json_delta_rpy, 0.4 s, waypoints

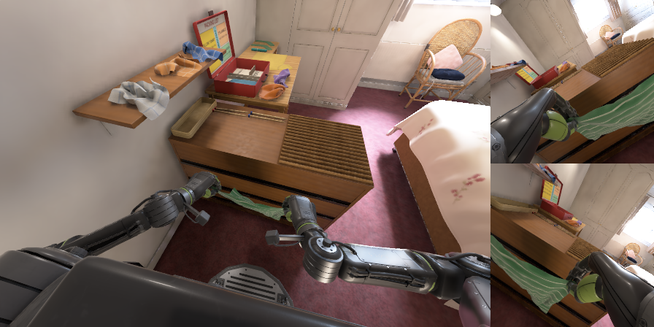R 353 -69 795, 34 20 -92, 94 0 34, 0, tips 15 45 122, 21 56 125, 4 56 124, -13 52 122, -28 54 109. L 378 184 796, 35 -20 -91, -91 16 -39, 0, tips 14 -41 123, 21 -52 126, 4 -52 124, -13 -47 121, -28 -49 109. Base. Head 12 50. Camera 91 17 1316, 63 13 -76, 21 -98 0

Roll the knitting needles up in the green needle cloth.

{"right": {"position": {"x": 1.6, "y": 0.0, "z": -0.6}, "rotation": {"roll": 0.0, "pitch": 0.2, "yaw": 0.0}, "thumb": {"thumb_x": 2.2, "thumb_y": 9.9, "thumb_z": -4.0}, "index": {"index_x": -0.5, "index_y": -8.3, "index_z": -3.1}, "middle": {"middle_x": 0.1, "middle_y": -1.6, "middle_z": -0.7}, "ring": {"ring_x": 0.0, "ring_y": -0.1, "ring_z": 0.0}, "little": {"little_x": 0.1, "little_y": 0.0, "little_z": 0.0}}, "left": {"position": {"x": 1.2, "y": 0.1, "z": -0.6}, "rotation": {"roll": 0.0, "pitch": 0.2, "yaw": 0.0}, "thumb": {"thumb_x": 2.2, "thumb_y": -6.2, "thumb_z": -2.0}, "index": {"index_x": -0.5, "index_y": 5.9, "index_z": -2.1}, "middle": {"middle_x": 0.1, "middle_y": 1.2, "middle_z": -0.7}, "ring": {"ring_x": 0.0, "ring_y": 0.1, "ring_z": 0.0}, "little": {"little_x": 0.2, "little_y": -0.7, "little_z": 0.0}}, "base": {"forward": -31.6, "left": 0.0, "turn_left": 0.0}, "head": {"pan": -0.1, "tilt": 0.0}}
